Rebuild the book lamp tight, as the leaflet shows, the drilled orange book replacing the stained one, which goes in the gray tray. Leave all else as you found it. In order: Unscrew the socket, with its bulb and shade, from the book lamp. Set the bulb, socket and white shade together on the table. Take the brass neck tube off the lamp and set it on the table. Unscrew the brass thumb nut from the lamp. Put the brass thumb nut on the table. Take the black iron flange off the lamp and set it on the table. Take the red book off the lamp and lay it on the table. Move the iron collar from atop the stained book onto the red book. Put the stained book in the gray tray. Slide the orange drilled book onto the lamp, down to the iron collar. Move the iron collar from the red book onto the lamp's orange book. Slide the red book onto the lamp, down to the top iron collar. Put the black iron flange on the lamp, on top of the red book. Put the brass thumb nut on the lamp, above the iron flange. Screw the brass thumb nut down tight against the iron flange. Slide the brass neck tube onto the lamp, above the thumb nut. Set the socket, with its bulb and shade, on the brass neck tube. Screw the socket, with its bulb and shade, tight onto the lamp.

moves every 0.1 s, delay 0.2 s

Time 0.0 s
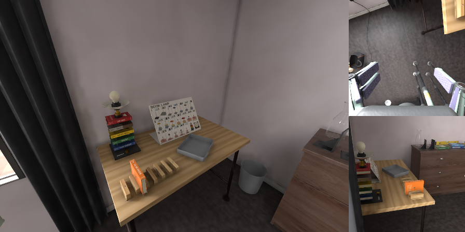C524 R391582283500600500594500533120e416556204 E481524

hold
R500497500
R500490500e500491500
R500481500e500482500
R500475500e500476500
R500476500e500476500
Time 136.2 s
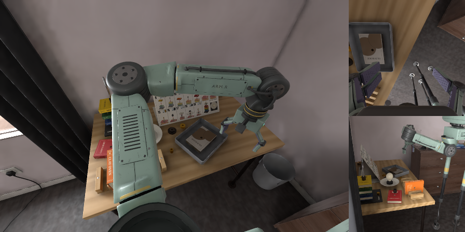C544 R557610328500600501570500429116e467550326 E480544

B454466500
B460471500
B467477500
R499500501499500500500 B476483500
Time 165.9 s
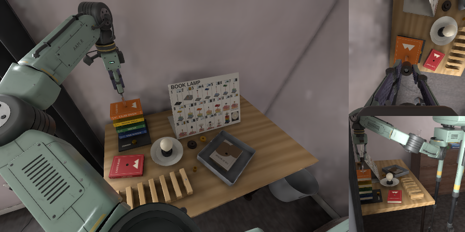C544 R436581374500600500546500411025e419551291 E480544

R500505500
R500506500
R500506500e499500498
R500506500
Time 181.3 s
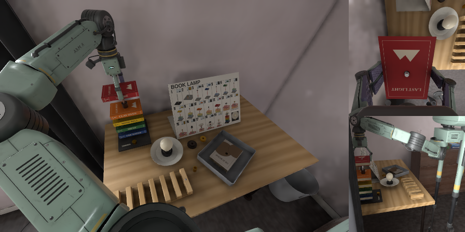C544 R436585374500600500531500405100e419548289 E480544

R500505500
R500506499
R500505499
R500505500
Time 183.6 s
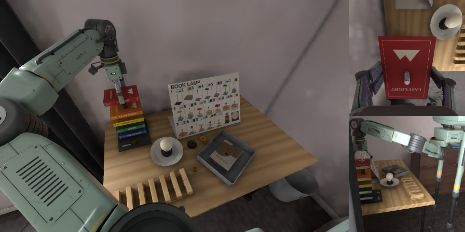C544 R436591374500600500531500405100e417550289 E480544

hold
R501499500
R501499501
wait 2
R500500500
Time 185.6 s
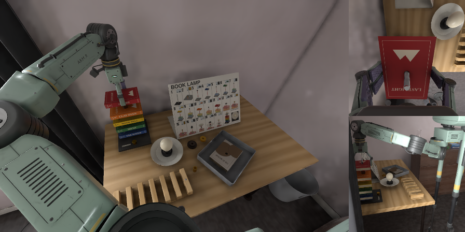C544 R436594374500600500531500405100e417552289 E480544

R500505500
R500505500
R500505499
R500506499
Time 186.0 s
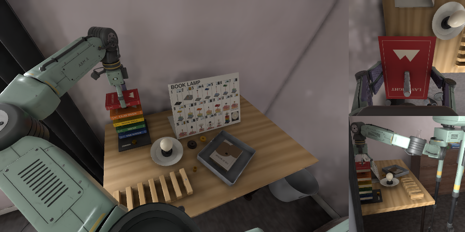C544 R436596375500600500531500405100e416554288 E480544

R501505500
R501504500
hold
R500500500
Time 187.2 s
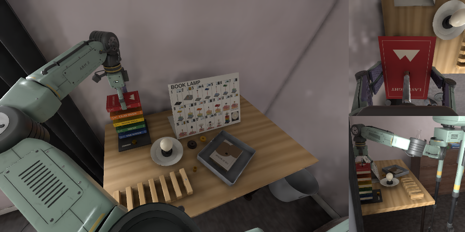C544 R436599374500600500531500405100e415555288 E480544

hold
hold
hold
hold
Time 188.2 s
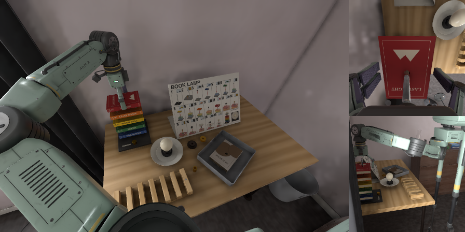C544 R436596374500600500531500405118e416553289 E480544

R516461496500493500500e512476502
R532475493500487500493e509482500
R541489491500483500500e507487501
R544498491500481500494e506490501
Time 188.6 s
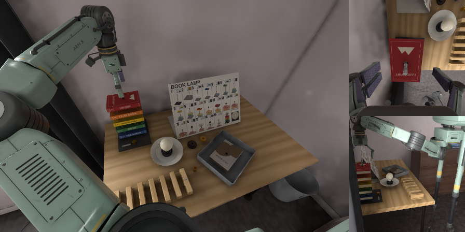C544 R439581374500600500535500406114e420546289 E480544

R544503490500480500500e506492502
R544507490500481500494e506492503
R544511490500481499500e506496505
R543515490500481499494e503507511
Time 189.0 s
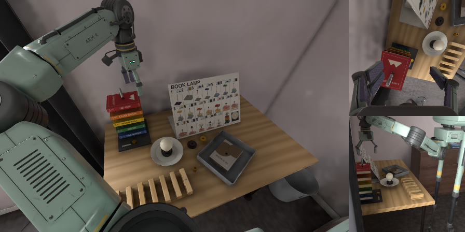C544 R458579369499600501561501421104e423541290 E480544

R540519491500480499500e503511513
R540521492500480499493e506505512
R541523491499481499500e507508514
R541523491500481499494e507512517
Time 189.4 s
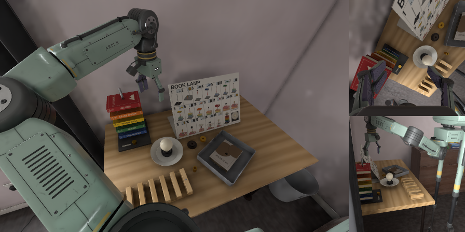C544 R474585366499600501578501438096e424543293 E480544

R539523491500481499500e509510517
R540522491500480499494e512504516
R540522491500480500500e512513520
R541525491500481500492e514515522
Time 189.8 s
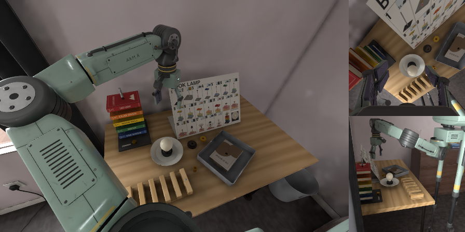C544 R493595362499600500594501465086e429546301 E480544

R539531491500481499500
R536536492500482499491
R531544492500485499500
R524549495500489500492e511514515
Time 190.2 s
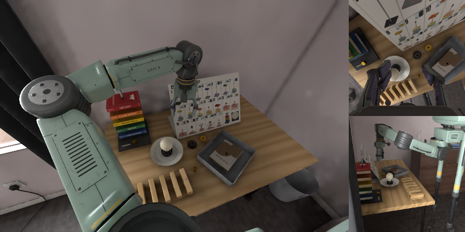C544 R507605359499600500599501489076e434550308 E480544

R516553496500492500500e508518513
R508550498500496499495e504521510
R504543499500498499500
R501531500
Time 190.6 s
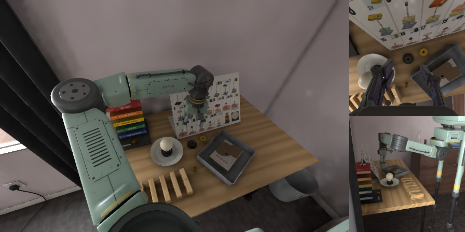C544 R518627356499600500600501508064e439559316 E480544

R500516500
hold
hold
hold
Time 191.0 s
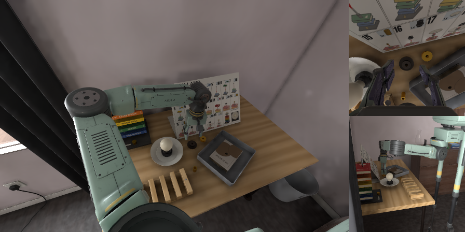C544 R519638356500600499600500509062e439563317 E480544

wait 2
R500509495500500500494
R500518490500500500482
R500523490
R501522494501500500480e499507501
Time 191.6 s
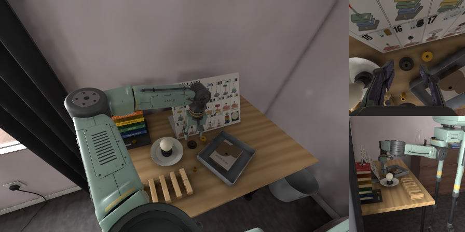C544 R519639356500600500600500509062e439564317 E480544

R500520496e500505501
R500515499
R500508500
hold
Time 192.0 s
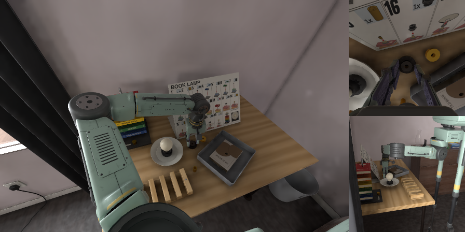C544 R519649353500600501600500509037e438567317 E480544

hold
R500500500500500500485
hold
hold
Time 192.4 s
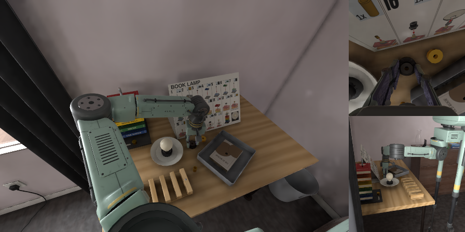C544 R519651353500600500600500509037e439568318 E480544

hold
hold
hold
hold
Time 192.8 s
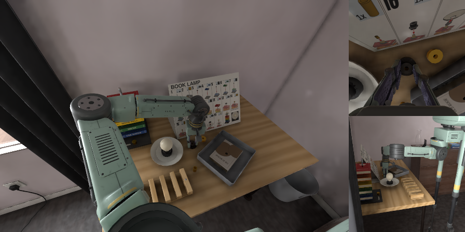C544 R519651353500600500600500509028e439568318 E480544

hold
R500491500
R500480500
R500467500
R500458500e498478494
R500451500e499475493
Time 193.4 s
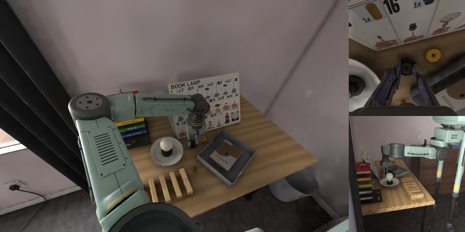C544 R519645352500600501600500509028e438565317 E480544

R499446500e500473492
R495445501e498475490
R490446503499499500500e495476487
R481448505499498500500e491487487
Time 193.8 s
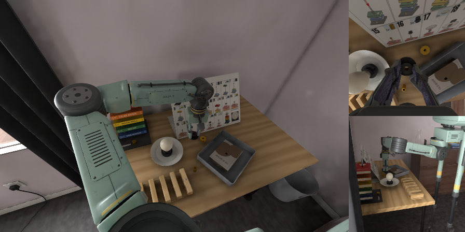C544 R519628352500600501600500509028e438557314 E480544

R473453508500497500500e486499488
R465459510500497500500
R458463512500496500500
R456467512500496500500
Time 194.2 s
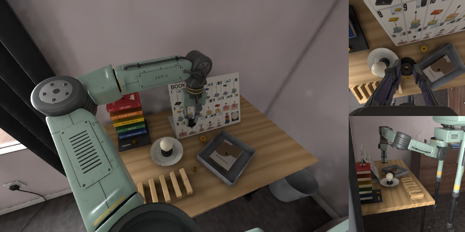C544 R512606354500600501599500511028e434551309 E480544

R455467513500495501500
R456468512499495501500e491488482
R456469512500496501500e492488483
R456468512500496500500e493490485
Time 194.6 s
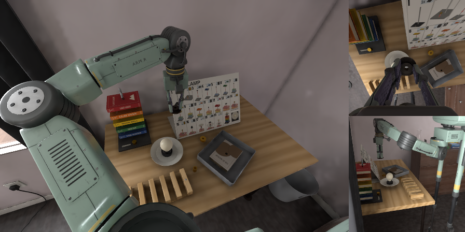C544 R494591359500600501599499517028e427549301 E480544

R455468512500496500500e496490488
R454471513500495501500e498485486
R453475513500495501500e500486489
R450479514500496501500e499491492
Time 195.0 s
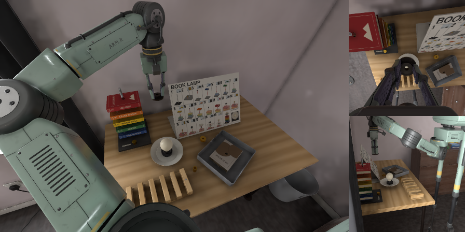C544 R475578364501600500597499523028e424544295 E480544

R448486514500496501500e498498495
R447493515501496501500e497502497
R449499514500495501500e499502499
R459505511
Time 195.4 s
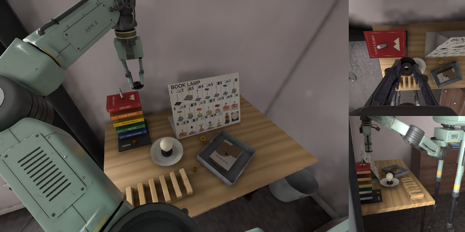C544 R455569370501600500596500529028e424541291 E480544

R471509508500498501500
R485513505501499501500
R494514502
R499510500
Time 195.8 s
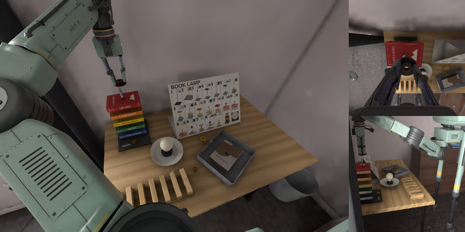C544 R437571374500600500594500534028e423543292 E480544

hold
hold
hold
hold
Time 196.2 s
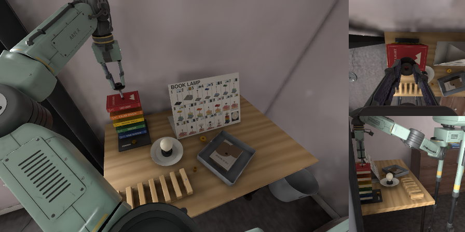C544 R436574374500600500594500534028e421545291 E480544

R500501501
R500503501
R501505500
R501505500
R500505500
R500506500
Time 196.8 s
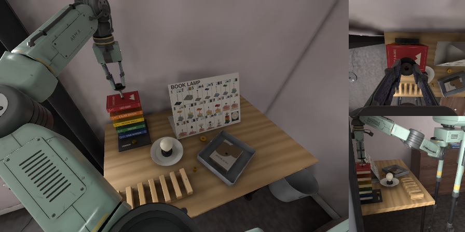C544 R436575375500600500594500534028e421545291 E480544

R500506500
R500505500
R500505500
R500506500
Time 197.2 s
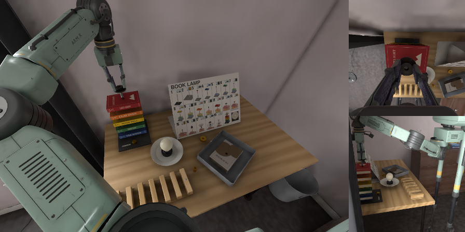C544 R436578375500600500594500534028e420547291 E480544

R500506500
R500506500
R500506500
R500505500
